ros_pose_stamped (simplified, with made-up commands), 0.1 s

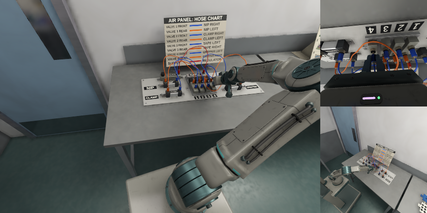R 539 -399 78, 63 -11 -77, 16 99 -2, 13. Base. Camera -4 128 657, 61 -19 -77, -30 -96 0
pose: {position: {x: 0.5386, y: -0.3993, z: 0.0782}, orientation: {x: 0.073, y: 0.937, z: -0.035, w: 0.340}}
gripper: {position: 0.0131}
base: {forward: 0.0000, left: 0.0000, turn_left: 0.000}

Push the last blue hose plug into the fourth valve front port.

pose: {position: {x: 0.5381, y: -0.3982, z: 0.0622}, orientation: {x: 0.074, y: 0.939, z: -0.031, w: 0.335}}
gripper: {position: 0.0002}
base: {forward: 0.0001, left: 0.0000, turn_left: 0.000}
